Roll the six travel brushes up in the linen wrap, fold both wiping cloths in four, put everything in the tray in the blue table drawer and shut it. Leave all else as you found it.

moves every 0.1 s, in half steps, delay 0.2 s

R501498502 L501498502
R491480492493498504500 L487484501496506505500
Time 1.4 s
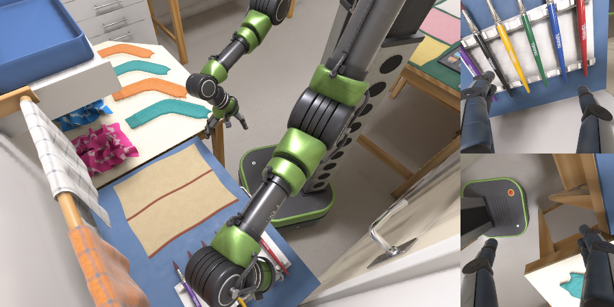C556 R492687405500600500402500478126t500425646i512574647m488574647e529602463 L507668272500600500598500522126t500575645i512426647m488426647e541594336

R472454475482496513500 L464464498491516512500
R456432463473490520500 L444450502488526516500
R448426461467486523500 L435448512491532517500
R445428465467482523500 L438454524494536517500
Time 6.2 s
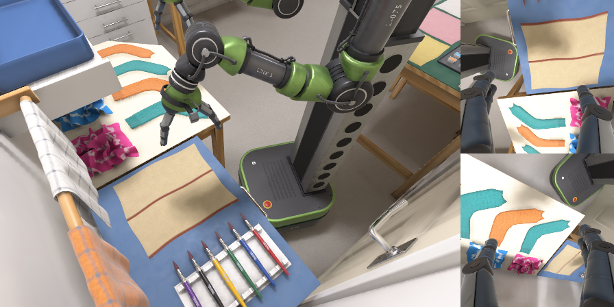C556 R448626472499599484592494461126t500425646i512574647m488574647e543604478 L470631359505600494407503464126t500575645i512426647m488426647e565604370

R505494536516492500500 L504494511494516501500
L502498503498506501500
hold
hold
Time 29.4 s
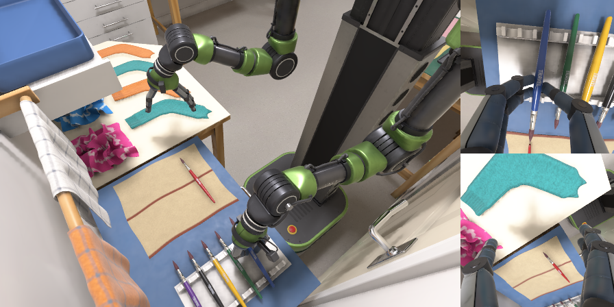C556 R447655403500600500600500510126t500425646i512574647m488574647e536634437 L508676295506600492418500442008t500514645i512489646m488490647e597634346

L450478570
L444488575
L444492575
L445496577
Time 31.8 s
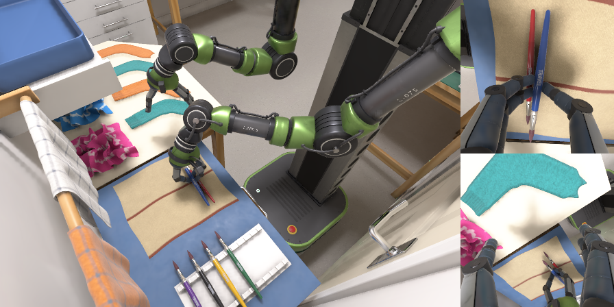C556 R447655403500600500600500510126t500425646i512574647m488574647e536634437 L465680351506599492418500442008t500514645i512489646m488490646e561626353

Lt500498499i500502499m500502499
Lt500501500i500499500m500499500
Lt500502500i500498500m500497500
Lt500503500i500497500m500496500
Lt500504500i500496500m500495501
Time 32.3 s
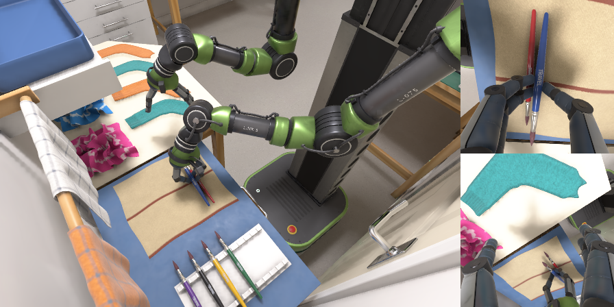C556 R447655403500600500600500510126t500425646i512574647m488574647e536634437 L465680351506600492418500442009t500515645i512488647m488490646e562626353

Lt500508500i500490500m500487501
Lt500507500m500486500
Lt500504500i500494500m500486500
Lm500490500
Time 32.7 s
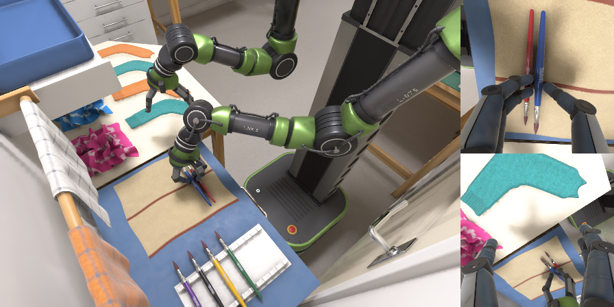C556 R447655403500600500600500510126t500425646i512574647m488574647e536634437 L465680351506599492418500442018t500520645i512483646m488486646e562626353

Lm500493500
Lm500497500
Lm500499501
Lm500501501
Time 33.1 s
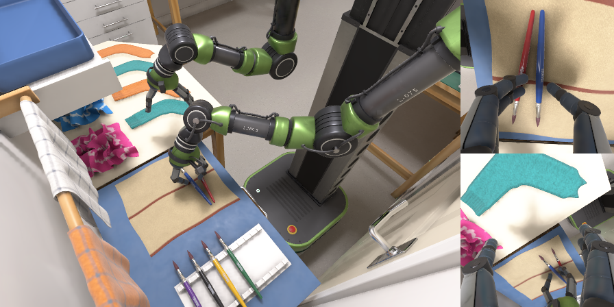C556 R447655403500600500600500510126t500425646i512574647m488574647e536634437 L465680351506599492418500442032t500524645i512478646m488472646e562626353

Lm500502501
Lm500503501
hold
L503494500m500503500
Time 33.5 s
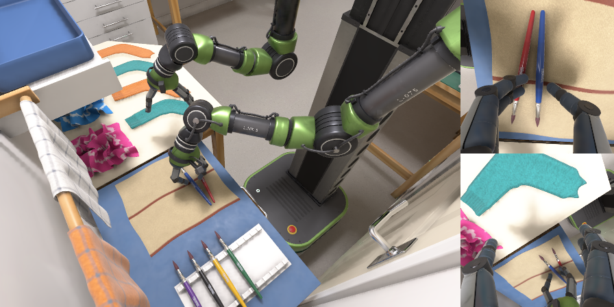C556 R447655403500600500600500510126t500425646i512574647m488574647e536634437 L465680351506599492418500442032t500524645i512478646m488473647e562626353

L503486500m500502500
L504472498m500502500
L505454496
L512448479
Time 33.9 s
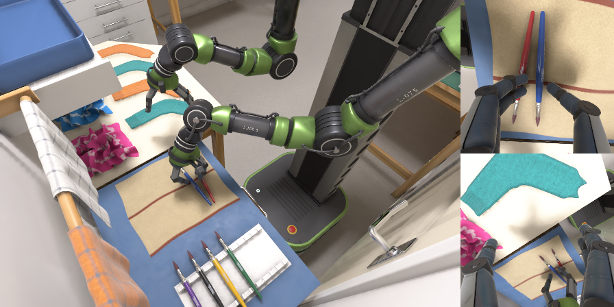C556 R447655403500600500600500510126t500425646i512574647m488574647e536634437 L465679351506599492418500442030t500524645i512478646m488476647e562626353

L525456454
L539472432
L545484419
L548492416
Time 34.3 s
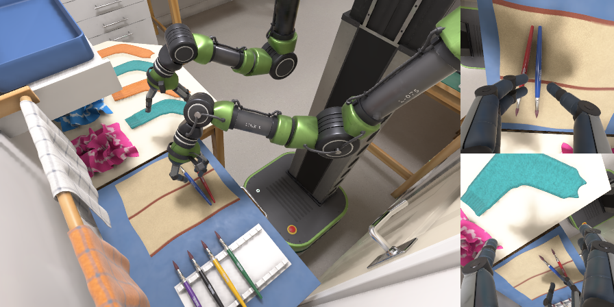C556 R447655404500600500600500510126t500425646i512574647m488574647e536634437 L467671348506600492418500442030t500524645i512478646m488477647e563627352

L548496416
L548496416
L548498416
L548498416
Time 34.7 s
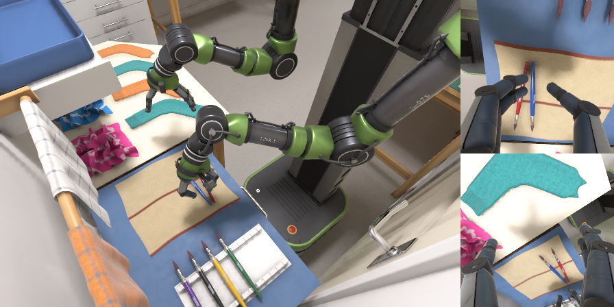C556 R447655403500600500600500510126t500425646i512574647m488574647e536634437 L475670333506600492418500442030t500524645i512478646m488477647e571630347

L548500416
L548500416
L548502416
L546504418
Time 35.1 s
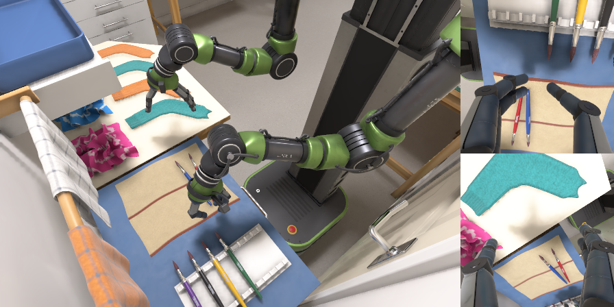C556 R447655403500600500600500510126t500425646i512574647m488574647e536634437 L484669316506600492418500442030t500524645i512478646m488477647e580632343

L546504418
L546508418
L546512418
L540524430
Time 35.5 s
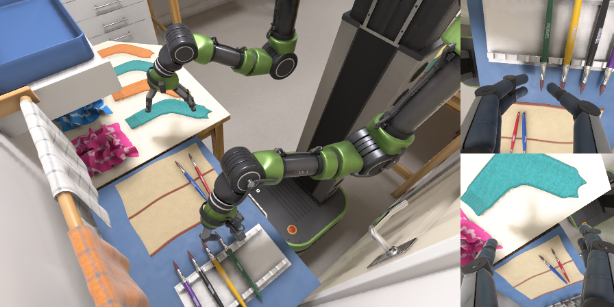C556 R447655403500600500600500510126t500425646i512574647m488574647e536634437 L492670303506600492418500442030t500524645i512478646m488477647e584633342

L526538453
L515546476
L509542491
L504530498
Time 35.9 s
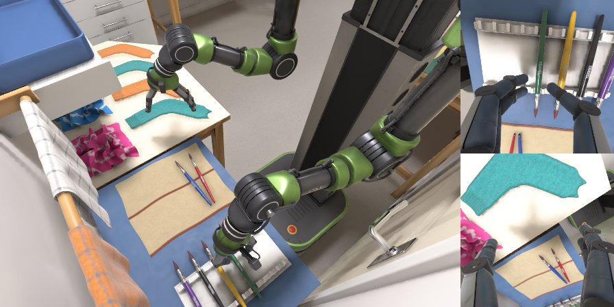C556 R447655403500600500600500510126t500425646i512574647m488574647e536634437 L498674290506600492418500442030t500524645i512478646m488478647e587633341

hold
hold
L502500501
hold
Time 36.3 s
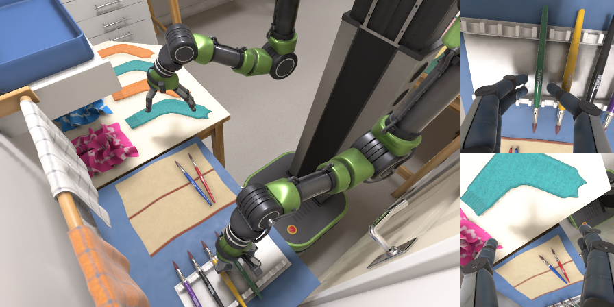C556 R447655403500600500600500510126t500425646i512574647m488574647e536634437 L499680289506600492418500442030t500524645i512478646m488478647e588633341

hold
Lt500496500i500505500m500506500
hold
Lt500496500m500506499
Lt500496500i500505500m500506499
Lt500496500i500505500m500506500
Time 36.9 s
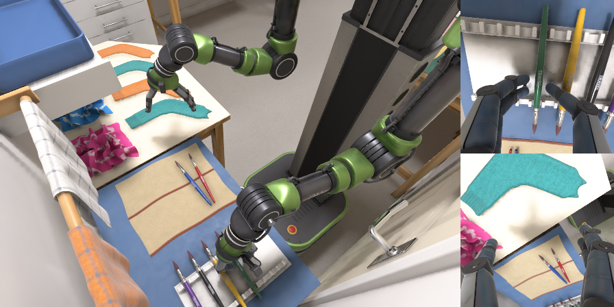C556 R447655403500600500600500510126t500425646i512574647m488574647e536634437 L499681289506599492418500442022t500521645i512481646m488482647e588633341

Lt500496500i500505500
Lt500496500i500505500m500504500
Lt500496500i500505500m500505500
Lt500498500i500505500m500506500
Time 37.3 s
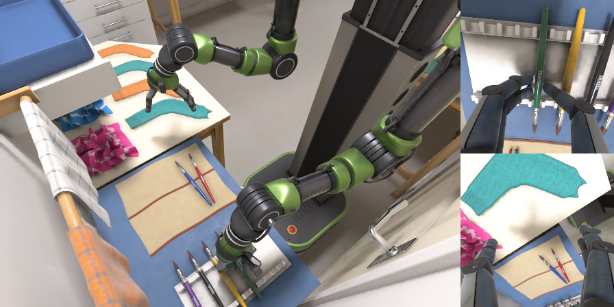C556 R447655403500600500600500510126t500425646i512574647m488574647e536634437 L499681289506599492418500442013t500517645i512486647m488487647e588633341

Li500501499m500502499
Lt500494498i500504498m500504498
Lt500490496i500506497m500506497
Lt500489495i500507497m500507496
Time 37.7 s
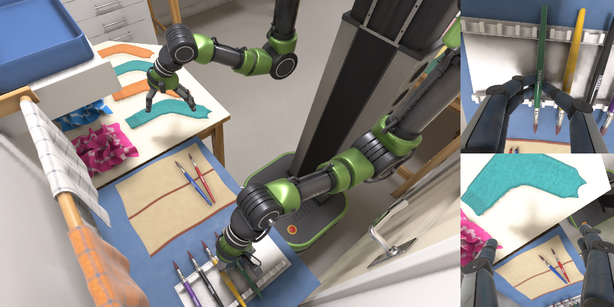C556 R447655403500600500600500510126t500425646i512574647m488574647e536634437 L499681289506599492418500442010t500516646i512489647m488490648e588633341

Lt500489495i500508497m500509496
Lt500490496
Li500509497
hold
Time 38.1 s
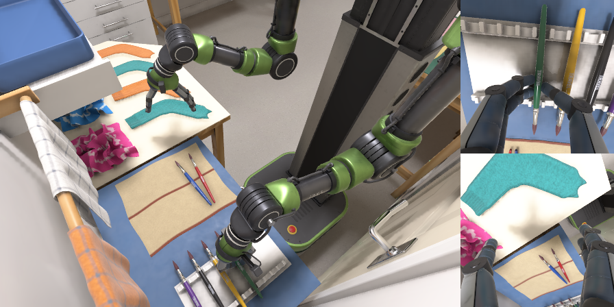C556 R447655403500600500600500510126t500425646i512574647m488574647e536634437 L499681289506599492418500442008t500513645i512489646m488489646e588633341

hold
L502488501
L502476501
L500458503
L497448510
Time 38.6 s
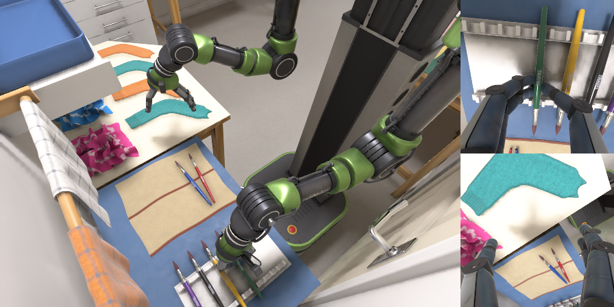C556 R447655403500600500600500510126t500425646i512574647m488574647e536634437 L499680289506599492418500442008t500513645i512489647m488489646e588633341

L486452534
L473464559
L464478578
L461488583
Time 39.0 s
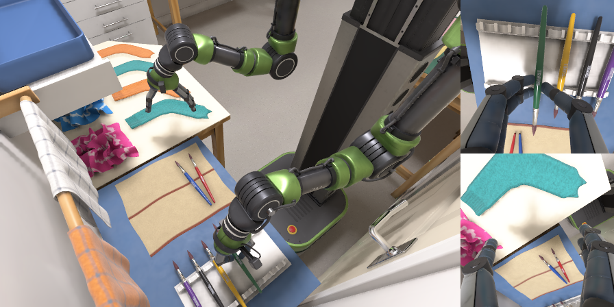C556 R447655403500600500600500510126t500425646i512574647m488574647e536634437 L498672292506600492418500442008t500513645i512489647m488489646e587633341

L461494585
L461496585
L461496585
L461498585502498501500
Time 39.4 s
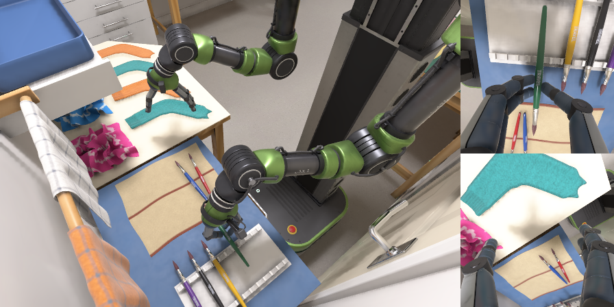C556 R447655403500600500600500510126t500425646i512574647m488574647e536634437 L490670307506599492418500442007t500513645i512489647m488489646e584633342

L461500585503498502500
L461500585505496503500
L461502585505496503500
L462504584507496505500
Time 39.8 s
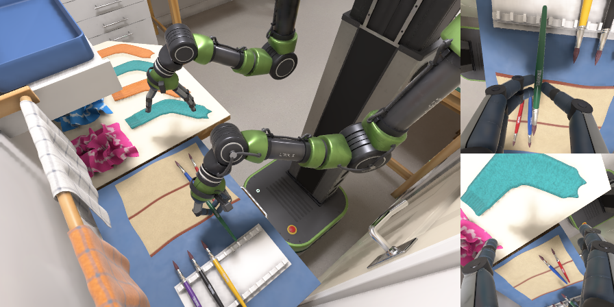C556 R447655403500600500600500510126t500425646i512574647m488574647e536634437 L482669324505600493419500441007t500513645i512489647m488489646e578632345

L462504584507496505500
L462506584507494505500
L462506584507494505500
L465512580507494505500
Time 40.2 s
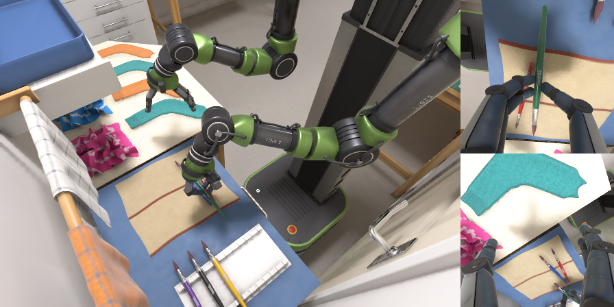C556 R447655403500600500600500510126t500425646i512574647m488574647e536634437 L475670338503600496421500439007t500513645i512489647m488489646e573631347

L472522563507496505500
L481534543
L491536523
L499532509
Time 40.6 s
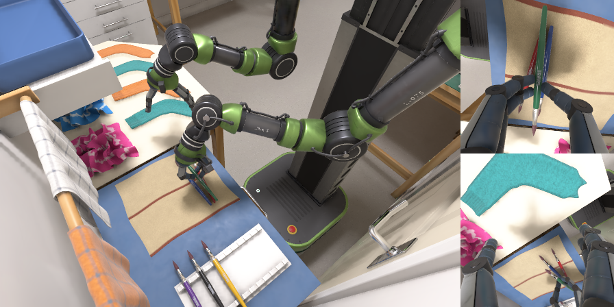C556 R447655403500600500600500510126t500425646i512574647m488574647e536634437 L469674351501600499423500437007t500513645i512489647m488489646e567628351

hold
L503508500
L503500500500500503500
hold
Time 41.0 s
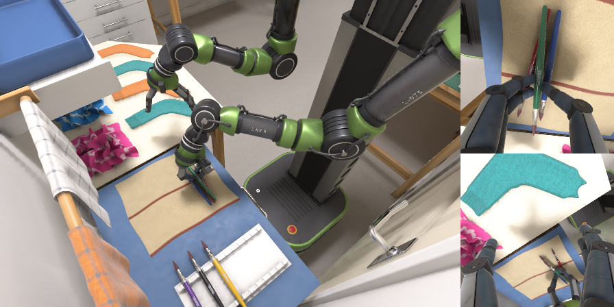C556 R447655403500600500600500510126t500425646i512574647m488574647e536634437 L468679353501600500423500437007t500513645i512489647m488489646e566628352

hold
Lt500493498i500507497m500507498
Lt500498499i500502499m500502499
Lt500501500i500499500m500499500
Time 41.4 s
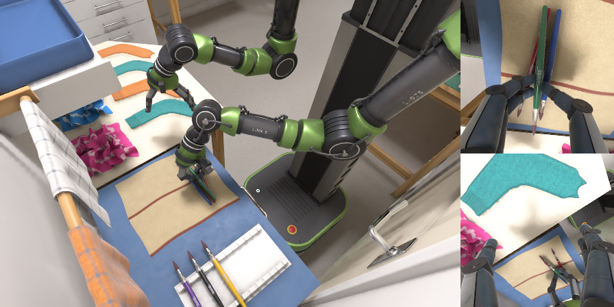C556 R447655403500600500600500510126t500425646i512574647m488574647e536634437 L468679353500600500423500436008t500513645i512489647m488489646e567628352

Lt500502500i500498500m500498500
Lt500503500i500497500m500497500
Lt500504500i500496500m500496500
Lt500508500i500491500m500490500
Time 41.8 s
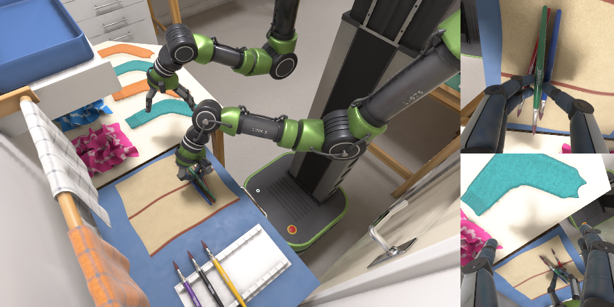C556 R447655403500600500600500510126t500425646i512574647m488574647e536634437 L468679353500600500423500436012t500516645i512487647m488488647e567628352

Lt500506500
Li500494500
hold
hold
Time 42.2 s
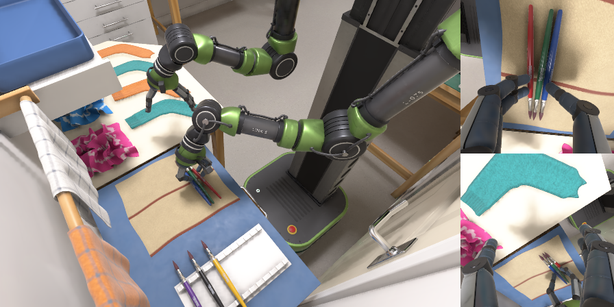C556 R447655403500600500600500510126t500425646i512574647m488574647e536634437 L468679353500600500423500436027t500523645i512479647m488479647e567628352

hold
hold
L503488500
L503476500
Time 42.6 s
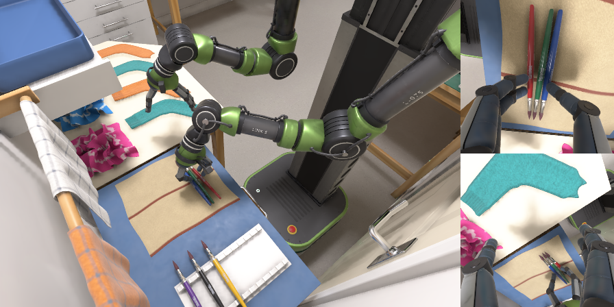C556 R447655403500600500600500510126t500425646i512574647m488574647e536634437 L468679353500600500423500436029t500523645i512478647m488477647e567628352

L503458495
L506448485498500499500
L515454459497502498500
L522470432493504495500
